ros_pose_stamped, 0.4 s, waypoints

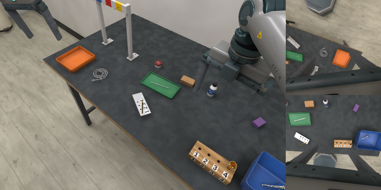R 712 -98 1062, 0 0 -100, 0 -100 0, 128. L 495 563 1065, 12 -5 -99, -53 84 -10, 128. Camera 344 -168 1466, 44 45 -78, 72 -69 1
right_pose: {position: {x: 0.7124, y: -0.0977, z: 1.0620}, orientation: {x: 1.000, y: 0.000, z: -0.001, w: 0.001}}
right_gripper: {position: 0.1280}
left_pose: {position: {x: 0.4945, y: 0.5632, z: 1.0646}, orientation: {x: -0.280, y: 0.958, z: -0.039, w: 0.051}}
left_gripper: {position: 0.1280}

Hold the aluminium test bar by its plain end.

right_pose: {position: {x: 0.7125, y: -0.0978, z: 1.0620}, orientation: {x: 1.000, y: 0.000, z: -0.001, w: 0.001}}
left_pose: {position: {x: 0.4740, y: 0.5752, z: 1.0149}, orientation: {x: -0.424, y: 0.899, z: -0.093, w: 0.058}}
